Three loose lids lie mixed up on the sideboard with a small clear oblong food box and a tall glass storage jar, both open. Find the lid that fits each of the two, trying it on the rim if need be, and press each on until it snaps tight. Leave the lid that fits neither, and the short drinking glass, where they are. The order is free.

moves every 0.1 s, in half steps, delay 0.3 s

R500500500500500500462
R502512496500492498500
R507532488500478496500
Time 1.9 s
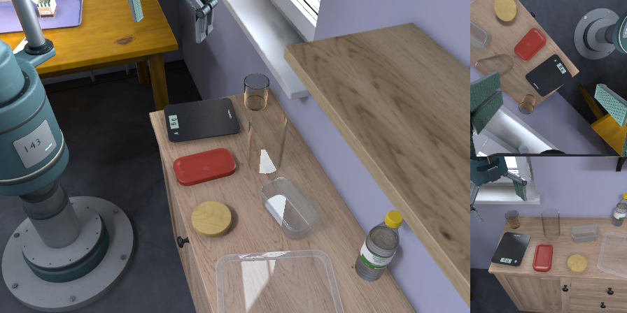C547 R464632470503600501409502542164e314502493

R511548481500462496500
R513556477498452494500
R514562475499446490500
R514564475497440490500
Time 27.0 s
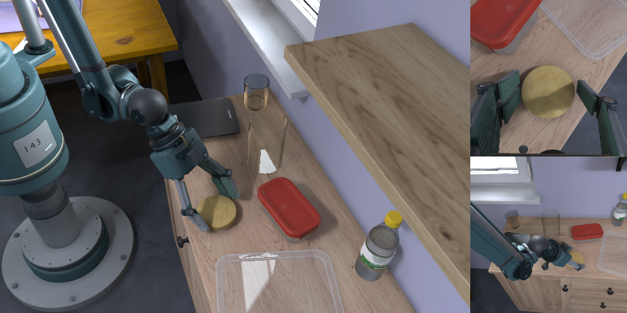C547 R491719406549581468446500416098e401525455

R500488502
R500466504500500500490
R501442512500498500500
R502424524500494498500
R506414536498492498500
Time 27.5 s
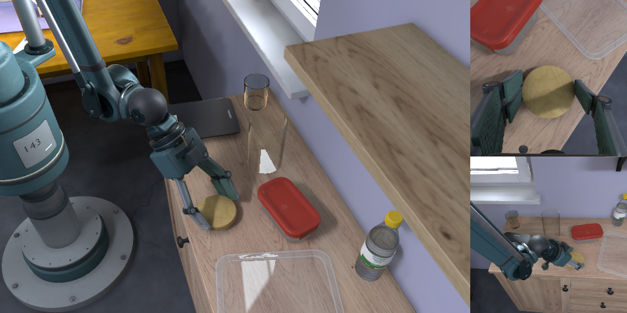C547 R491719406549581468446500416097e400525456

R509412547498490496500
R519414555498488496500
R524416562498486494500
R532422564500486494500
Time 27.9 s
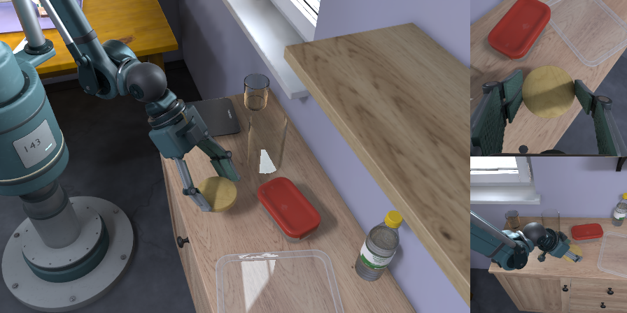C547 R492700412548582471450499414097e379512469

R538426565500486494500
R546432567500486496500
R554438568500486496500
R564450566500486496500
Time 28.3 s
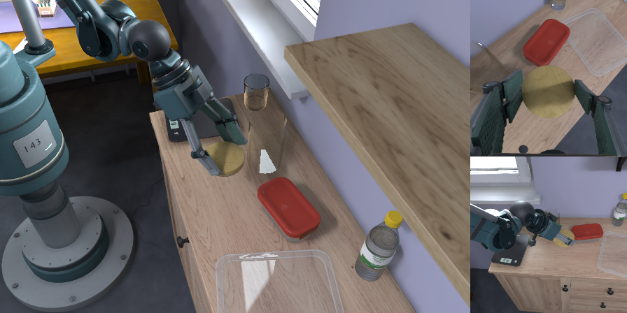C547 R498682425551582475457499410097e362506479

R572464569502486496500
R572486565502486496500
R565508556502488496500
R549524545502492496500
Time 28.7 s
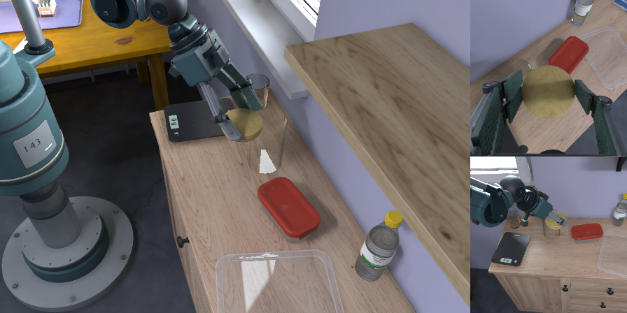C547 R508670438553582478464498407097e357504483

R532530532502494498500
R517524521502496498500
R507512508
hold
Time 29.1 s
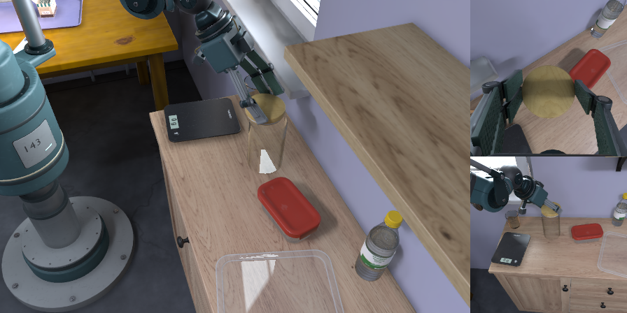C547 R522671451555581482471499404097e368507484

hold
R500506500
R498514500498500498500
R500518500
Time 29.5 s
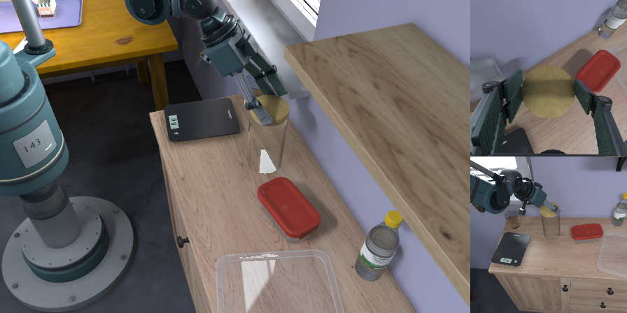C547 R524674453556581484473500404097e370507484

R500518500
R500516500
R498512500
R498510500
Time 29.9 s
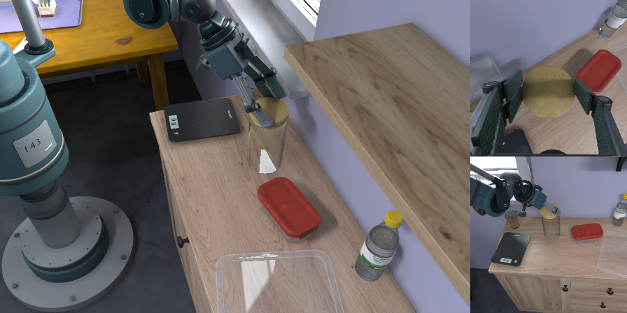C547 R524676453557580483473499404097e372508483

R500512500
R502514500
R502514500
R502518498500500502500
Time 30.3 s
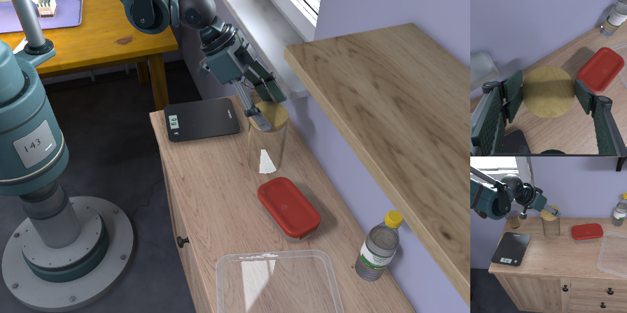C547 R524680453557580483473499404097e376509483

R504524498
R504526498
R506530498
hold
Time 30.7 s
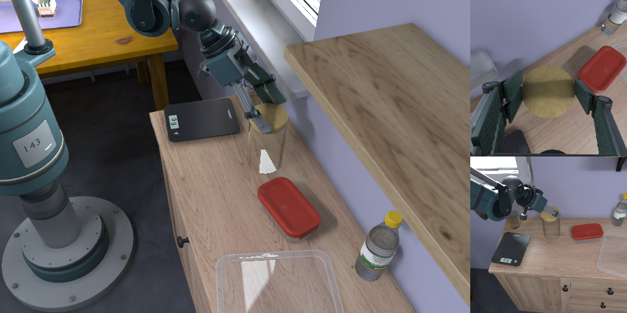C547 R524681453557581484472500404097e377509482

R506528498
R504522500
R504516500
R504514500
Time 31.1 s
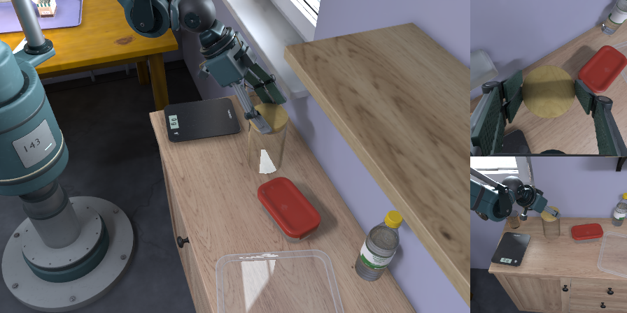C547 R524681453557581484473501404098e377510482

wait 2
R502508500
R500500500500500502500
R500496500
R500494500
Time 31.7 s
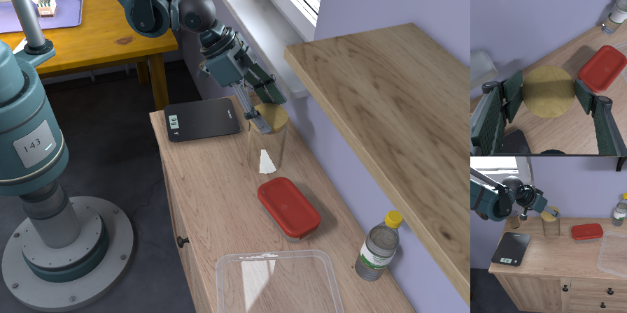C547 R524681453557581484472501404097e376510482

hold
R500496500500500498500
hold
hold
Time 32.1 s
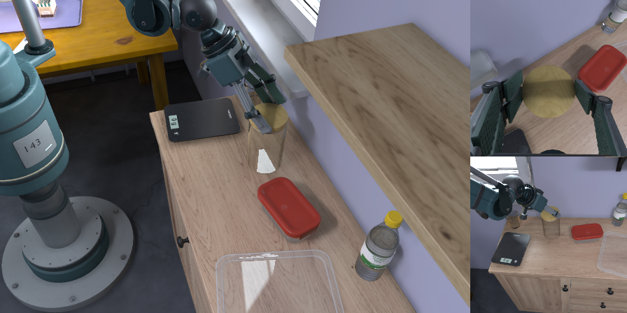C547 R524681453556581484472500404097e376509482

R500502500
R500504500
hold
R498502500
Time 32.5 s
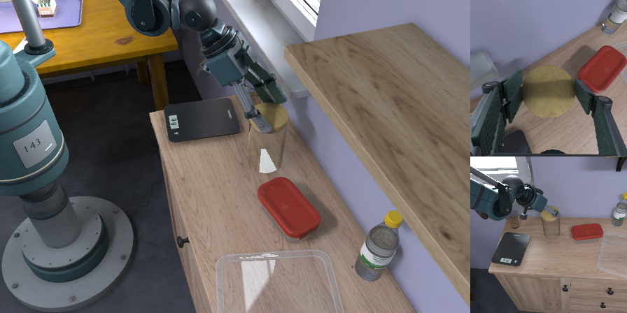C547 R524680453557581484472501404097e376509482

hold
hold
R500502500500500500528
hold
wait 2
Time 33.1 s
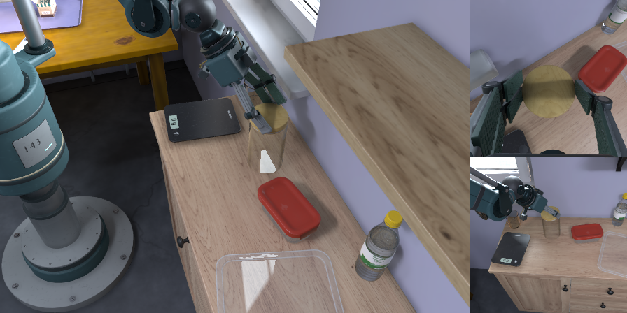C547 R524681453557581484472501404097e376509482

hold
hold
R496490500
R488474501
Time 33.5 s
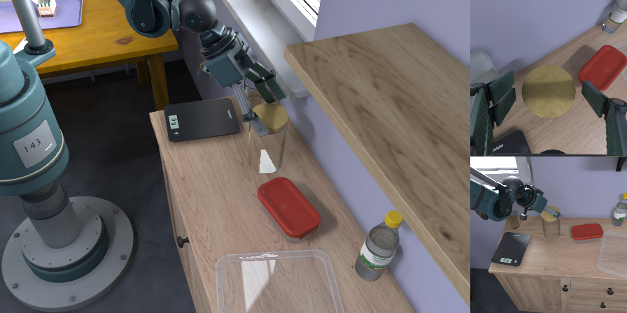C547 R524681453557581484472501404126e376510482

R482456505
R478444507
R473434508
R469428508
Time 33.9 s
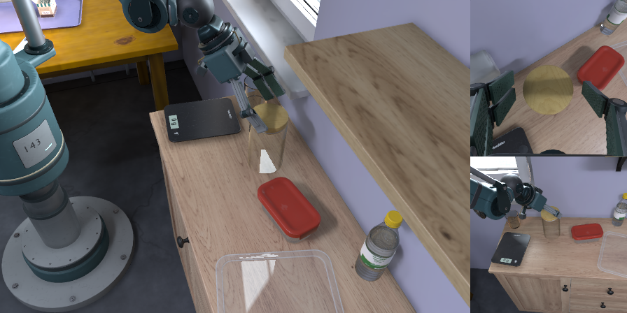C547 R522677453557581484472501404126e373508483

R471430508
R476438506
R482450505
R486462503
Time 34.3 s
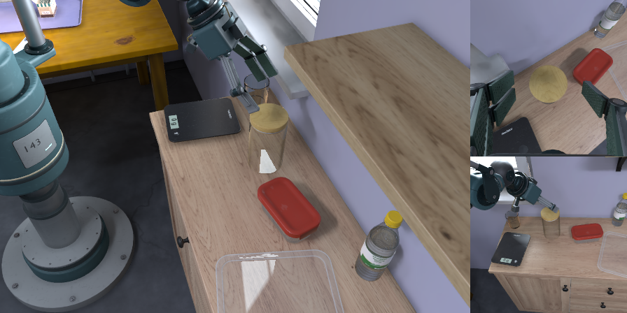C547 R516662455556581484472501404126e356504486

R492476503
R496490502
hold
hold
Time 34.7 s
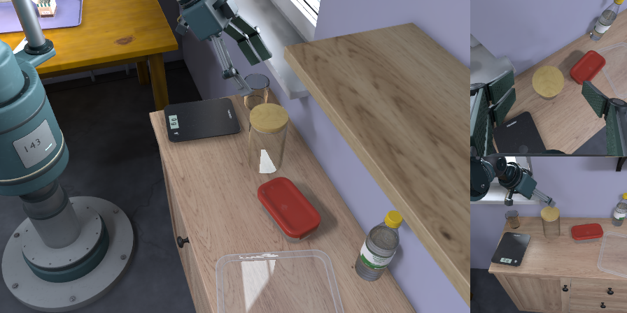C547 R512652456556581484472501404126e342502488

hold
hold
hold
hold
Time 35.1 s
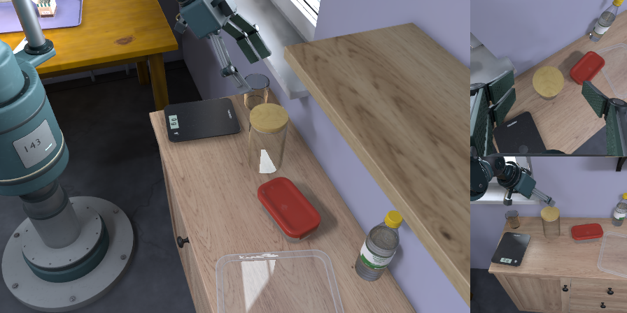C547 R512651456557581484472501404126e341502489

hold
hold
hold
hold
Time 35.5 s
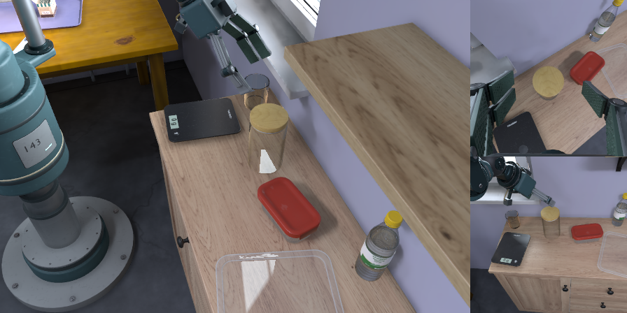C547 R512651456557581484472501404126e341502489

hold
hold
hold
hold
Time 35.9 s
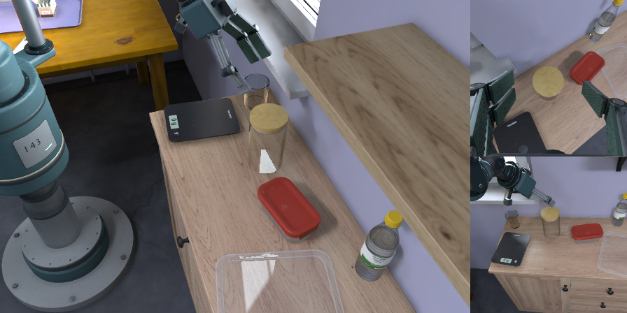C547 R512651456557581484472501404126e341502489

done
